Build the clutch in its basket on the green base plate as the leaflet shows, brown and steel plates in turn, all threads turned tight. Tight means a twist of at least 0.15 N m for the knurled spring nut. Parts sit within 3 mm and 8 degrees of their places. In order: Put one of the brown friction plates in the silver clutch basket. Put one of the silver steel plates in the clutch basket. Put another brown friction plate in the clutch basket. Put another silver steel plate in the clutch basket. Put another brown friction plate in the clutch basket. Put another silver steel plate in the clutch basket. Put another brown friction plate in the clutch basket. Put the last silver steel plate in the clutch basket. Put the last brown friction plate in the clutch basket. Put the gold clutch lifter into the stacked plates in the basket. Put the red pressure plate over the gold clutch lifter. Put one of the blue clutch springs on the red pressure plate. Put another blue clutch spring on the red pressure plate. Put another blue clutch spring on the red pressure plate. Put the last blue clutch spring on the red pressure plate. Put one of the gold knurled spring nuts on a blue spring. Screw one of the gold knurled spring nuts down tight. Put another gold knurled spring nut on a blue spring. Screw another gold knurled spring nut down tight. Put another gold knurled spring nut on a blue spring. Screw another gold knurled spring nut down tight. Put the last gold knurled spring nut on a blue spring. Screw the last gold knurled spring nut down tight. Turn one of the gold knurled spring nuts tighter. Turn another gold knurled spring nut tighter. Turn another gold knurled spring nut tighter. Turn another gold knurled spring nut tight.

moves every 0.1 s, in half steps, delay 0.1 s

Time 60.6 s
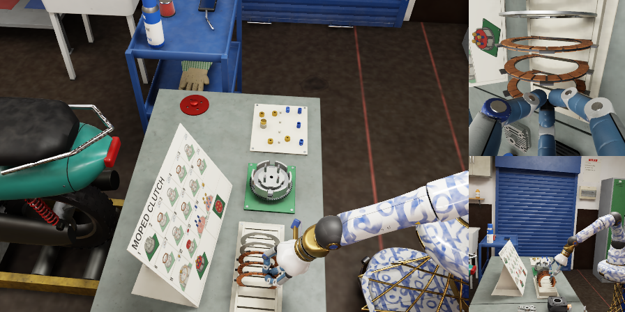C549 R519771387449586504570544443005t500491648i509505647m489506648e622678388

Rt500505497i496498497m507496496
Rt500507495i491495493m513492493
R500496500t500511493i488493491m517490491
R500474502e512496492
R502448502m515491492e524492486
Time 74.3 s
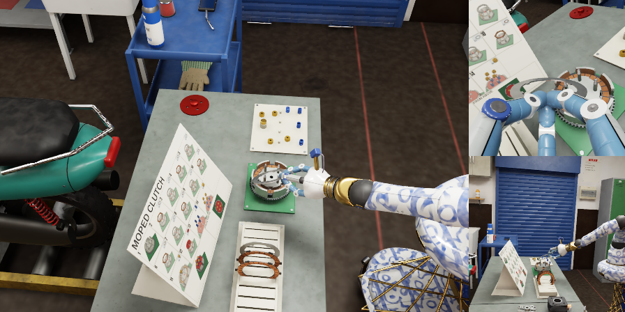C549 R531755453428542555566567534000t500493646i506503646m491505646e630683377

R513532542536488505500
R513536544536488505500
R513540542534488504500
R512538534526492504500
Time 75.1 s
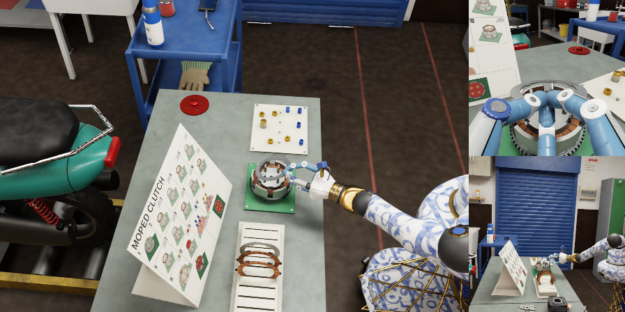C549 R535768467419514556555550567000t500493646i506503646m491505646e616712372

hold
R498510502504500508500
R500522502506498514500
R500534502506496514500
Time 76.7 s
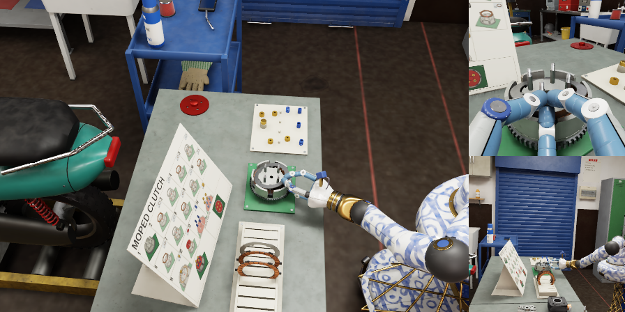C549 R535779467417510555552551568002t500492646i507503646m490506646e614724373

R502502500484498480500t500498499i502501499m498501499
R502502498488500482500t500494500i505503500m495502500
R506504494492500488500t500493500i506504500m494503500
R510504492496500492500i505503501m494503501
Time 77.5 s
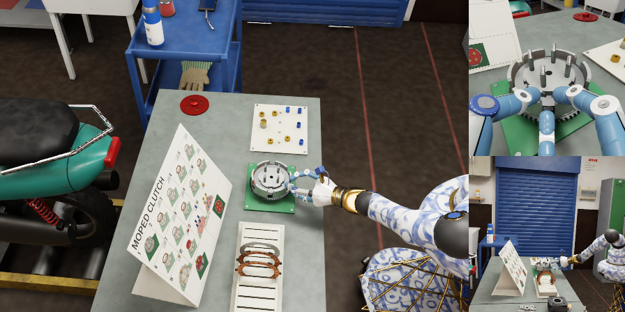C549 R540779464421533552561549562020t500484646i514508647m481511646e614706377

R505458450478510498500m504498500e546400517
R491472442470516496500e540400531
R483482436466516496500e540424523
R481484432464516497500
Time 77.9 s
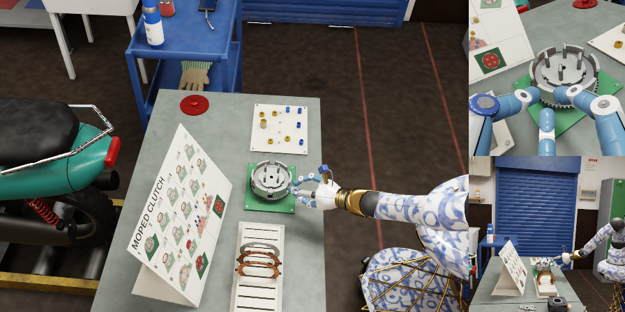C549 R540772453426544551567558547017t500484646i514508647m485509646e623687379

R479484432464516497500
R479484434464516497500
R481484436464516497500
R481484436464518497500
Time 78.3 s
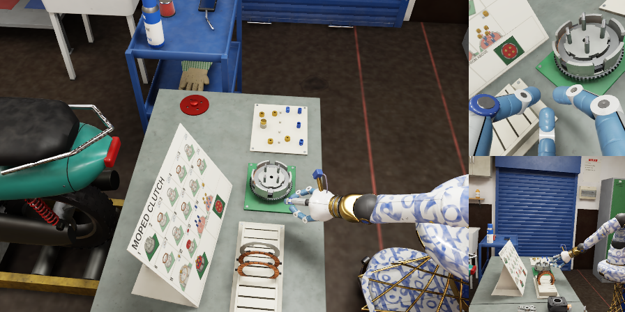C549 R536769439433558546572566522017t500484646i514508647m485509646e631679380

R481484436464518497500
R481484434464516497500
R483484436466516496500
R481484438466516496500e502502496
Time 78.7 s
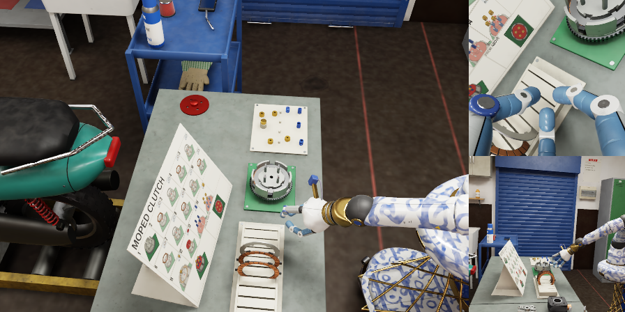C549 R533766425440571536575566496017t500484646i514508647m485509646e636681375

R481484436464516497500
R481484438464516497500
R481486438464516497500
R481486438464516497500
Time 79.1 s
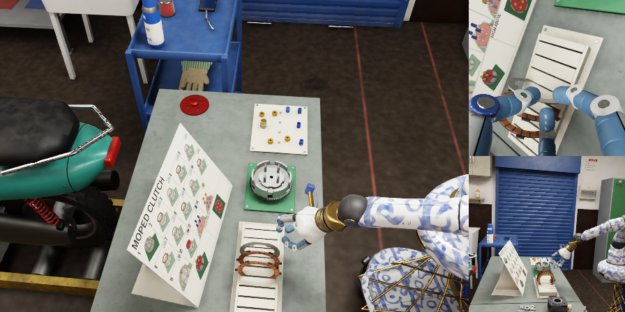C549 R530763412445580525575560474017t500484646i514508647m485509646e636682375

R481486438464516497500
R481488440466516496500
R479500454472512498500
R482510468480508498500
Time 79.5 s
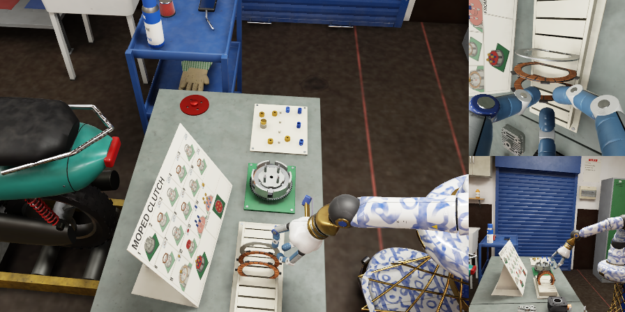C549 R526761397450586509572547448017t500484646i514508647m485509646e633682376

R488508484
R496502494496500500500
hold
hold
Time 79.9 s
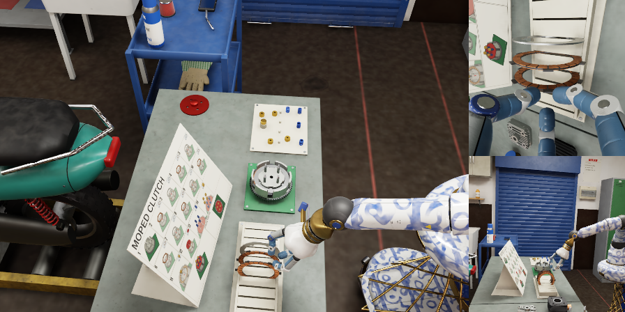C549 R524762394451587504571543444017t500484646i514508647m485509646e630682377

hold
Re496474526
Re491454548
R500498502e489452556
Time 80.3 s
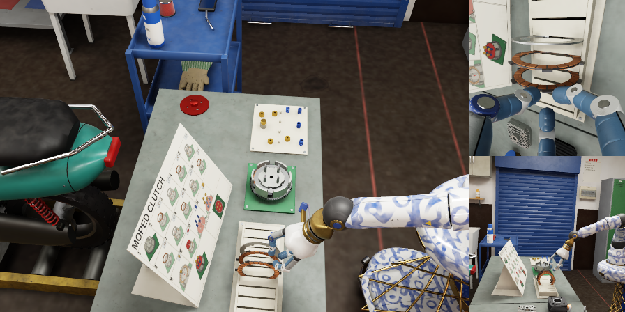C549 R524762394450587504570543444017t500484646i514508647m485509646e630680380

Re487460554
Re487466552
R500498498e487470548
Re487476546
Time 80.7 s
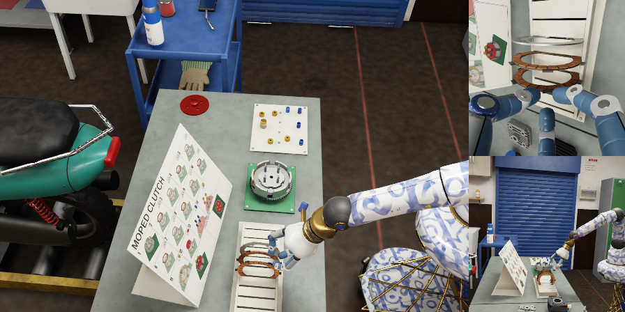C549 R524762394450587504570543444017t500484646i514508647m485509646e627671391

Re491482538
hold
hold
hold
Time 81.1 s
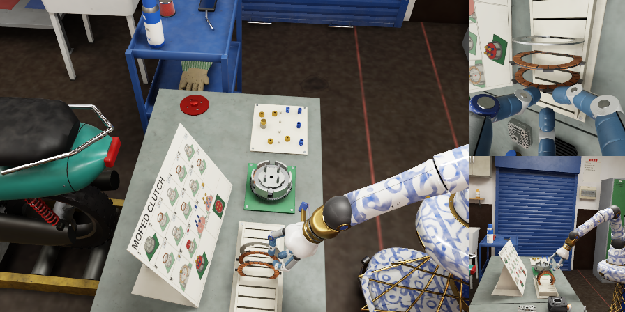C549 R524762394450587504570543443017t500484646i514508647m485509646e625668398

R490520500500500502500
R482538498498500502500e478526484
R480542498e478532480
R482530500e482526484
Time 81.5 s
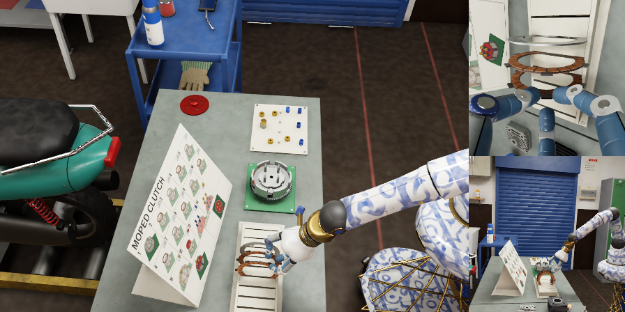C549 R521768394450587504570543443017t500484646i514508647m485509646e623671397

R490516502
hold
hold
hold
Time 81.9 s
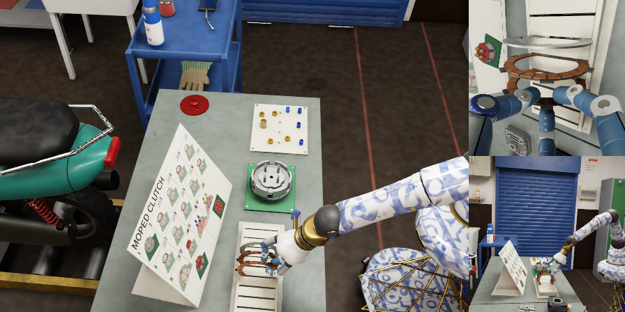C549 R519771394450586504570543443017t500484646i514508647m485509646e620674395

Rt500504500i496498500m504498500
hold
Rt500504500i495498500m504498500
Rt500504500i495497500m504497500
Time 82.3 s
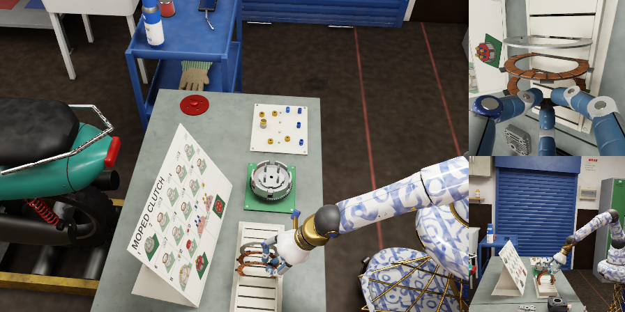C549 R519771394450586504570543443010t500487646i511506647m488507646e620674395

Rt500504500i495497500m504497500
Rt500504501i495497500m500499500
Rt500501499i497499498m503498498
Rt500504497i492497495m509495495
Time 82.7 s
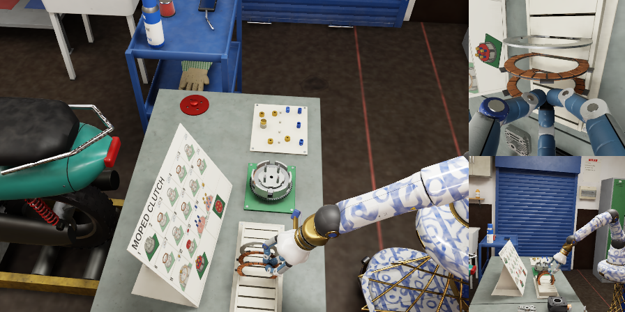C549 R519770394450586504570543443005t500490647i508504648m489506648e620674395

Rt500508495i488494492m515492491
Rt500509495i487493491m515492491
R500486500
R500462502e518494488
